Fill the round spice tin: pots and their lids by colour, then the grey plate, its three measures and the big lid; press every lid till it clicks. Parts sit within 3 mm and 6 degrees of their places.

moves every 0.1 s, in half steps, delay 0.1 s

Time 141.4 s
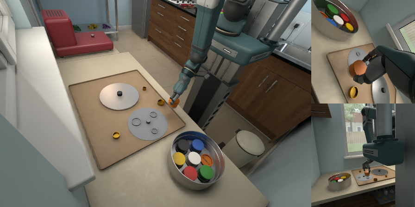C545 R543630384488599507446500416032t515514624i515578625m507544569e551489392

R559484401500468500500m500500497
R560492398499470498500
R560494398497472499500
R563496400498472501500m500501498
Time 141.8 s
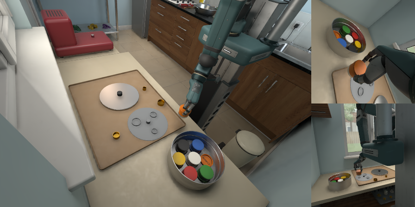C545 R554625363487599504468500405032t515514624i515578625m507544565e566484386

R564496402498474501500
R561496400499476498500
R561494400499478498500
R561496400497480499500
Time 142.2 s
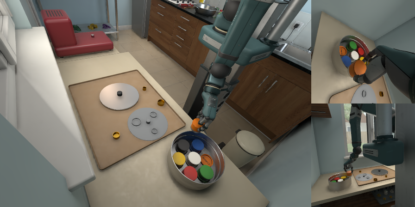C545 R566624342486599501486499401032t515514624i515578625m507545563e577484381

R561498405497482499500
R551508419498486501500
R540514440498490501500
R522512468498494501500
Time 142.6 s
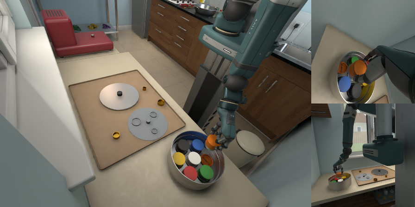C545 R577624323486599499499499400032t515514624i515578625m507545563e586487377

R509504490500498500500
hold
hold
R502536499498500501500
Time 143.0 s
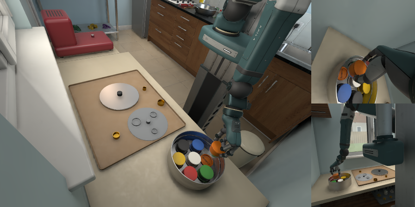C545 R580626319486599499502499400032t515514624i515578625m507545563e588489375

R502572499496500501500
R500588500
R500578500
R501562502
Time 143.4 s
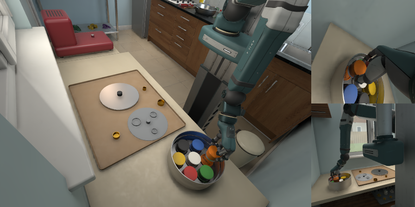C545 R580637319486599497502498400032t515514624i515578625m507545563e587500369

R501546502
R500532500
R500520500500500500500
R500508500
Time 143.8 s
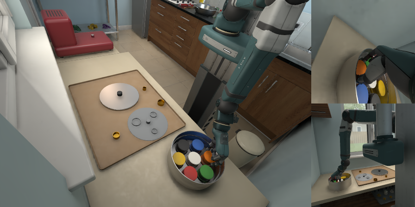C545 R580647319486599497502497400032t515514624i515578625m507545563e586510366

hold
Rt502514498
hold
Rt502510499i501490499
Rt500503500i500496500
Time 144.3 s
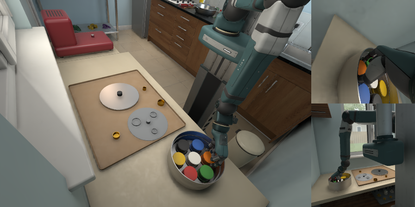C545 R580649319486599497502497400032t515514624i515579625m507545563e586510366

R500500500t500499500i500501500
Rt500497500i500503500
Rt500496500i500504500
hold
R500498500m500499502
R500488500m500499506
R500476500
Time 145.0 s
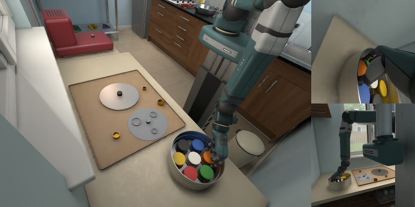C545 R580649319486599497502497400039t515510624i515584625m507544564e586510366

R498460501m500500506
R497448503m500500506
R481444513501502502500
R461448527500502506500
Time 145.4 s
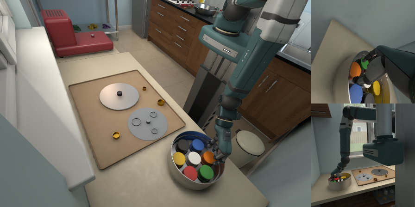C545 R580640319485599497502497400039t515509624i515584625m507543572e586504368

R438460545501504508500
R422474555502506510500
R412486561502508512500
R411492563502508512500
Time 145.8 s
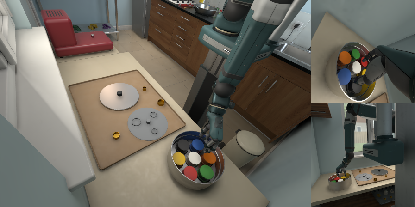C545 R569633327480598498499498400039t515509624i515584625m507543574e580495373

R409494564501510515500
R409496564501510515500
R409496564503510514500
R408496562504512511500
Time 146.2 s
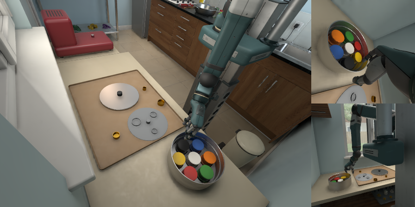C545 R549631341470596501492498400039t515509624i515584625m507543574e569493378

R407496565502512512500
R407496565503512514500
R407500565503512514500
R411506563504514511500
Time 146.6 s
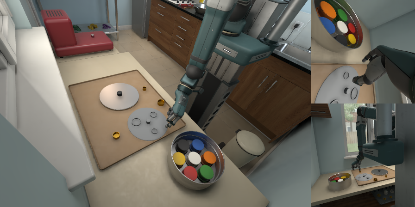C545 R530630354462592505484499401039t515509624i515584625m507543574e557492385

R415528559504514511500
R427550551504510509500
R451564535503506507500
R473564519501504504500
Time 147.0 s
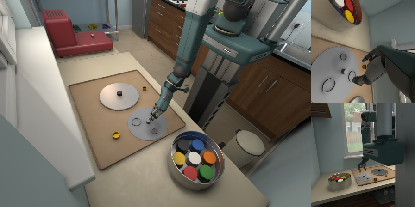C545 R514637365457590511475500403039t515509624i515584625m507543574e545499391

R490540508
R497516503
hold
hold
